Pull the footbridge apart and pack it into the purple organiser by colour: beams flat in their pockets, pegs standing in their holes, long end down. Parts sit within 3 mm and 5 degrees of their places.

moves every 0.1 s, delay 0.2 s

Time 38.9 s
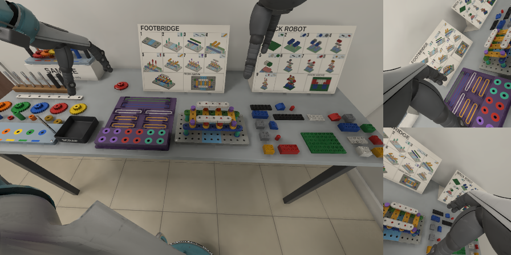C550 R534536329500600500543500590096t515488623i521606624m504606625e583508269 L436555342500600500456500410096t515512623i521394624m504394625e380553288

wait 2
R500501500 L500501500
Re501498499 Le500498497
Re501496498 Le499496495
R500500500e501494498 Le499494493
Re501494498 Le499494493
Re501492497 Le499493492
Re501492497 L500502500e499493491
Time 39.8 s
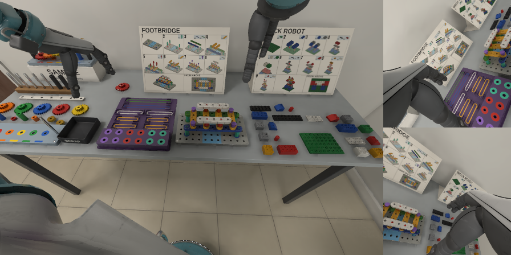C550 R535541331500600500544500590096t515488623i521606624m504606625e584510270 L437560344500600500456500410096t515512623i521394624m504394625e381556287

R500501500e501491497 Le499491490
Re501491497 Le499489490
Re500490496 Le499489490
Re500490497 Le499489490
Re500490497 Le500489490
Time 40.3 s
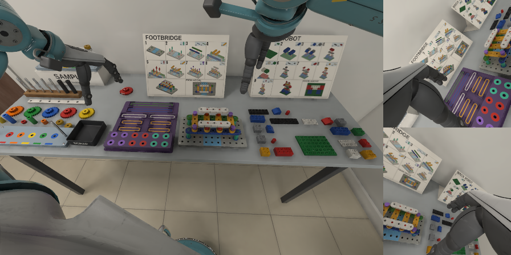C550 R537551335500600500544500590096t515488623i521606624m504606625e586515271 L439570347500600500456500410096t515512623i521394624m504394625e382560286

R500500500e500489496 L500500500e500488490
Re500489496 Le500487490
Re500489497 Le500487490
R500500500e499489497 L500500500e500486490
Re499489497 Le500486490
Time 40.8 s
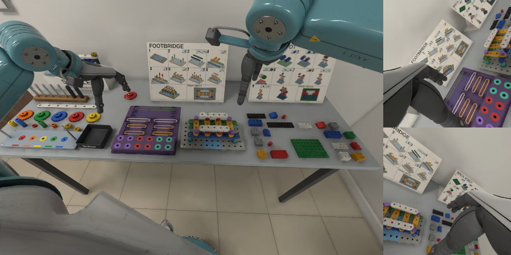C550 R538561338500600500544500590096t515488623i521606624m504606625e587520273 L441581350500600500456500410096t515512623i521394624m504394625e383564284

Re499489497 Le500486491
R500500500e499491497 L500500500e500488493
Re499493498 Le500490494
R500499500e500494498 L500499500e500492496
Re500494499 Le500494497
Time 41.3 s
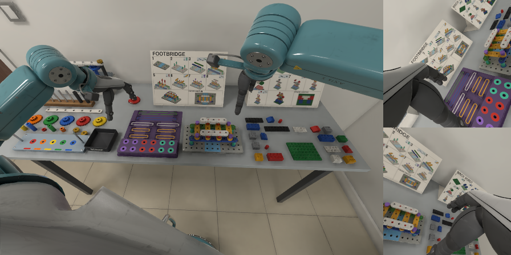C550 R540572341500600500544500590096t515488623i521606624m504606625e588526274 L442592353500600500456500410096t515512623i521394624m504394625e384568282

Re500496499 Le500496498
hold
hold
hold
hold
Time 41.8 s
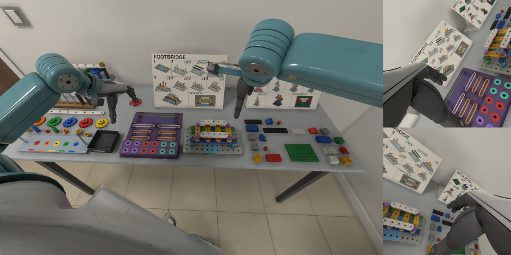C550 R540575341500600500544500590096t515488623i521606624m504606625e588527275 L442595354500600500456500410096t515512623i521394624m504394625e385570282

B501500501
B507497510
B519493524
B532489540
B543486553
B550484563
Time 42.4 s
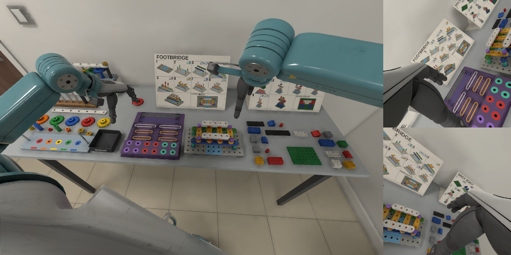C550 R540575342500600500544500590096t515488623i521606624m504606625e589527279 L443594354500600500456500410096t515512623i521394624m504394625e386570282

B554483568
B554482569
B551483565
B546485557
B537488546
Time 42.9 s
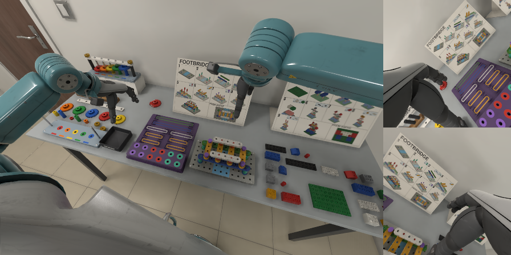C550 R540575341500600500544500590096t515488623i521606624m504606625e588527275 L442595354500600500456500410096t515512623i521394624m504394625e384570282

B525492533
B512496517
hold
hold
hold
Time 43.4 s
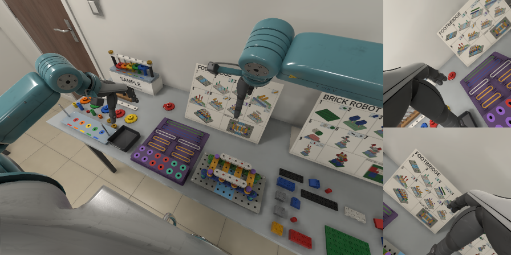C550 R540575341500600500544500590096t515488623i521606624m504606625e588527275 L442595354500600500456500410096t515512623i521394624m504394625e384570282

hold
hold
hold
hold
hold
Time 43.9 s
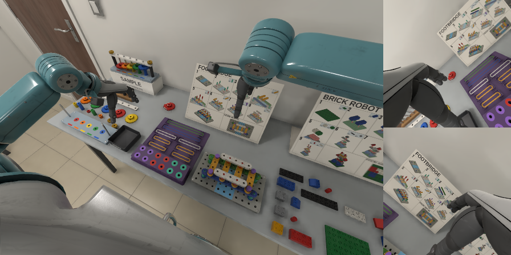C550 R540575341500600500544500590096t515488623i521606624m504606625e588527275 L442595354500600500456500410096t515512623i521394624m504394625e385570282

Li501500500
Li502500500m501500500
Lm502500500
Li502500500
hold
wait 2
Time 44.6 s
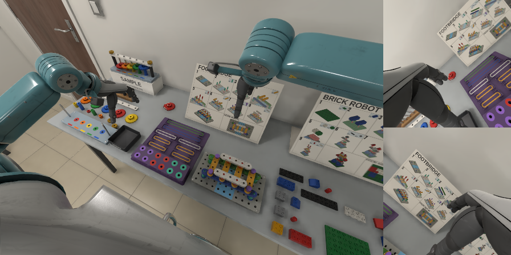C550 R540575341500600500544500590096t515488623i521606624m504606625e588527275 L442595354500600500456500410096t515512623i524395624m506394625e385570282

R501501499 L501500499i500502501
R506503491 L508502496t500495501i500509501m500506500
R513506483 L518504492t500489501i500514501m500512500
R520508475 L532507484t500489501i500512500m500512500
R523510470 L545510478t500487500i500510499m500512500
R526512465 L554512477t500488500i500511500m500512500e514504527
R529513462 L557513478t500488500i500512500m500512500e527518531
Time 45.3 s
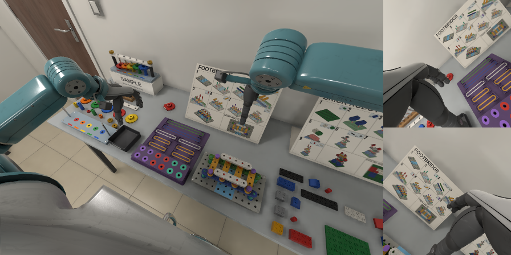C550 R546578333500600500543500590096t515488623i521606624m504606625e599529269 L452597349500600500456500410079t515501624i524409625m506405625e386569286

R532514459 L559513480501501499500t500488500i500513500m500512500e542534529
R533514456 L561513481t500489500i500512500m500512500e554542524
R535515454 L560513478t500490500i500505500m500512500
R536516454 L558513472500501499500t500491500i500505500m500505500
R537516455 L554514465t500497500m500504500
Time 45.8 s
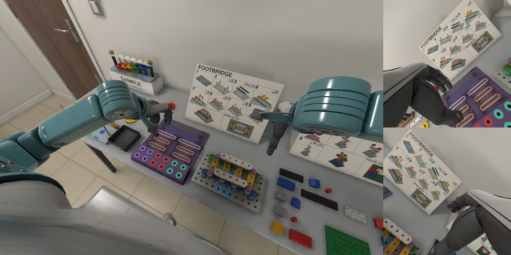C550 R564586309500600501544499590096t515488623i521606624m504606625e618532251 L486604337500600501456501410040t515482624i524428625m506426625e409585300

R538516458 L551514461501501500500t500497500
R541515468 L551514464t500498499i500502499m500503499
R545515478 L553515469t501488498i499506499m500507498
R544514482 L555518473500501499500t500498500i500501500m500501500
R540514480 L554520474t500492499i500503500m500503500e546510489
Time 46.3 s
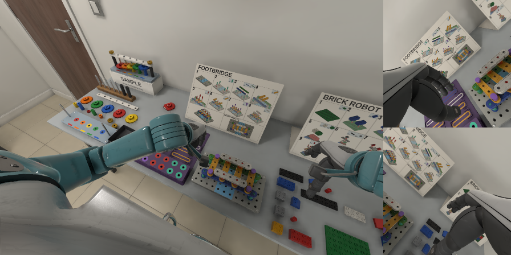C550 R583593292500600500543500590096t515488623i521606624m504606625e631537221 L511611320501600502455502411031t515477624i524431625m506430625e438599298

R535512479 L548521476t499505501i501496501m501497501e539506489
R530511478 L539523480
R524509480 L524523488
R518507483 L510520494i500499500
R510504491 L502512499
